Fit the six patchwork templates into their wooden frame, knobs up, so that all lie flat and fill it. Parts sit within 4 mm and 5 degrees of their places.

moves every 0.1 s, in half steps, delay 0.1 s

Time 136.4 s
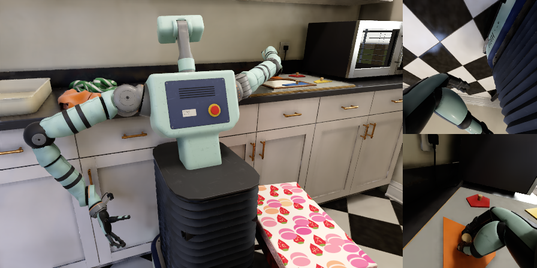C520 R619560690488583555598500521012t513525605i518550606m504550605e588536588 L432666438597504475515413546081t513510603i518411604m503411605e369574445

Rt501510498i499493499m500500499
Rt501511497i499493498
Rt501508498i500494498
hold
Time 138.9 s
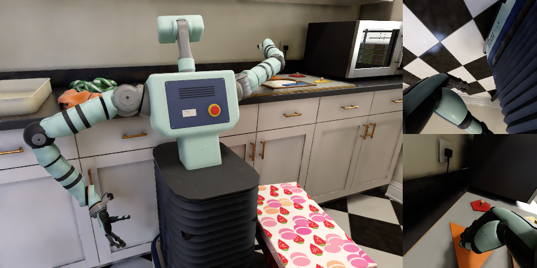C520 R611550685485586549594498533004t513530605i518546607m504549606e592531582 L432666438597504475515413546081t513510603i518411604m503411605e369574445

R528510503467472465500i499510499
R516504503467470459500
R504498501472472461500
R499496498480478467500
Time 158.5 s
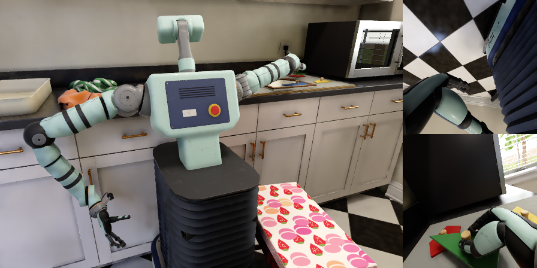C520 R655552678503546589600500496001t513530604i513550605m506537553e601533572 L432666438597504475515413546081t513510603i518411604m503411605e369574445

R535502503502514499500
hold
R504498499
R501496496501502497500
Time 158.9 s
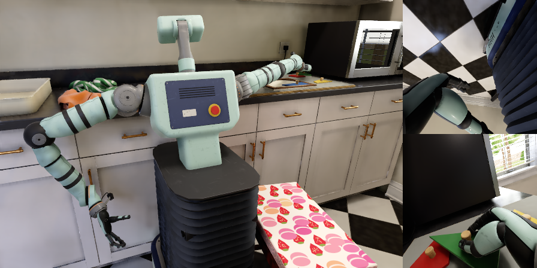C520 R664553680512545589599501486001t513530604i513550605m506537553e594540583 L432666438597504475515413546081t513510603i518411604m503411605e369574445

hold
hold
R497506499500502500500
R498518501
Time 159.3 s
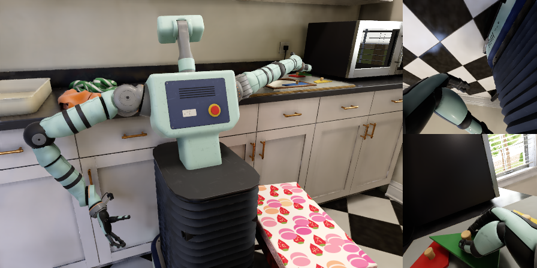C520 R664553680514544589599500485001t513530604i513550605m506537553e594540583 L432666438597504475515413546081t513510603i518411604m503411605e369574445

R498520501
R496518499
R494510500500498500500
R492500501500492500500
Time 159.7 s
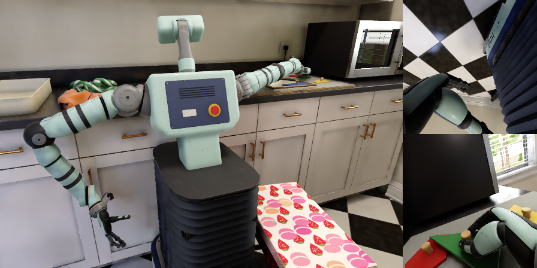C520 R664558681514544589599500484001t513530604i513550605m506537553e593542584 L432666438597504475515413546081t513510603i518411604m503411605e369574445

R484496503498486501500
R480494505498482501500
R478492503496482501500m500501499
R478488503494482500500
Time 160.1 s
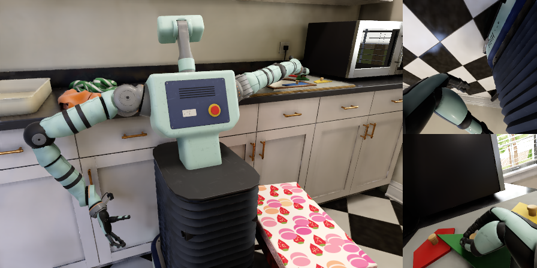C520 R661559682506545589600500494000t514534602i514545603m506537553e595542582 L432666438597504475515413546081t513510603i518411604m503411605e369574445

R482488502496488499500
R491494499498494501500
R497496497
R499496496500500500500t499493502i499506502m500500502
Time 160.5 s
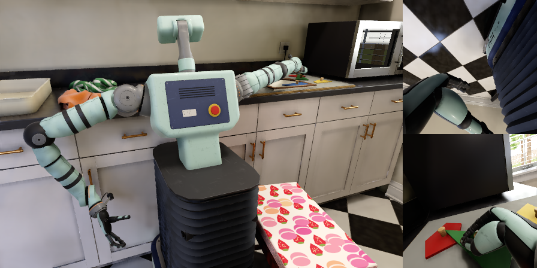C520 R657558683498548587600500503000t514535602i514545603m506538552e596540581 L432666438597504475515413546081t513510603i518411604m503411605e369574445

Rt499498502i499502502m500499510
Rt499499502
Ri500497501
Rt500503500i501496500
